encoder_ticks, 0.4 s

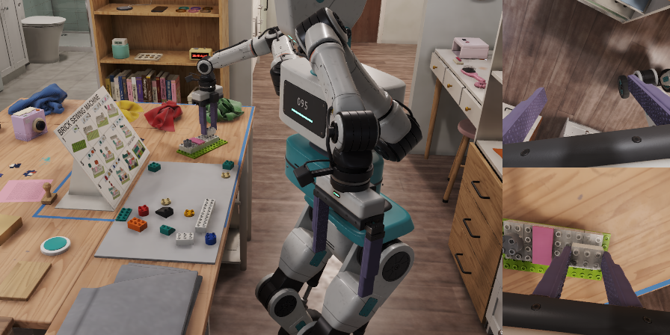R joints 72 120 -99 82 103 -67 25, 117 -717 56, 0 0 -100, -91 -42 0, 46. L joints 143 -10 117 103 40 71 110, 354 471 287, 0 0 -100, 0 -100 0, 128. Torso joints 303. Base. Camera 838 1064 861, -41 -79 -45, -89 45 1
2862,3408,924,2983,3221,1286,2329,46,3670,1930,3384,3216,2499,2859,3296,128,303,0,0,2048

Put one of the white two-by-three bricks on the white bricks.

2864,3405,912,2980,3222,1295,2328,36,3670,1930,3384,3216,2499,2859,3296,128,303,0,0,2048
